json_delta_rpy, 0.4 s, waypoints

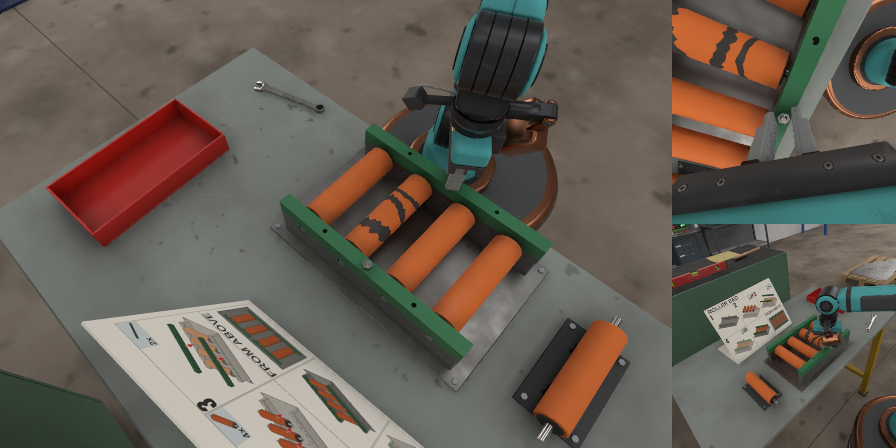R 414 256 104, 0 0 -100, -69 -73 0, 20. Camera 784 497 650, -27 -43 -86, -83 55 -2

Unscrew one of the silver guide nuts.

{"arm": {"position": {"x": 0.0, "y": -0.2, "z": 0.0}, "rotation": {"roll": 0.2, "pitch": 0.2, "yaw": -58.9}}}
